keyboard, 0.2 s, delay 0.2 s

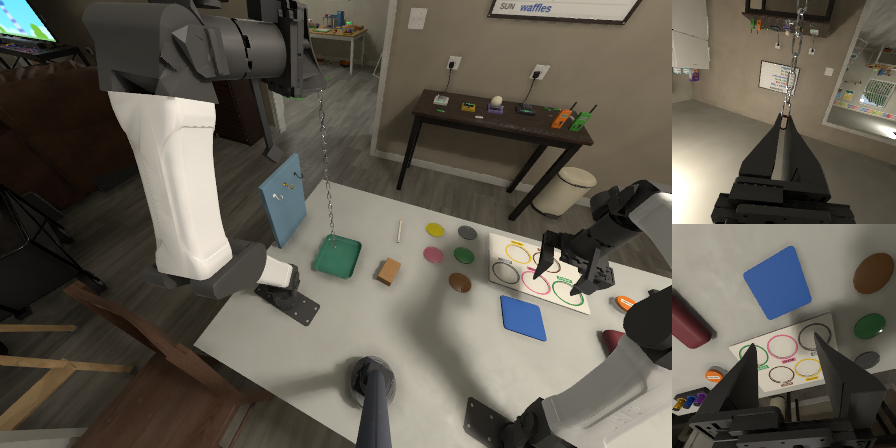R 541 515 250, 1 100 0, -83 1 55, 75. L -28 132 425, 67 16 73, -73 -1 68, 9. Camera 642, 0 76 65, 100 0 0

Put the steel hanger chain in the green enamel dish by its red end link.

L> d7 s11 k1 e2 l1 x9
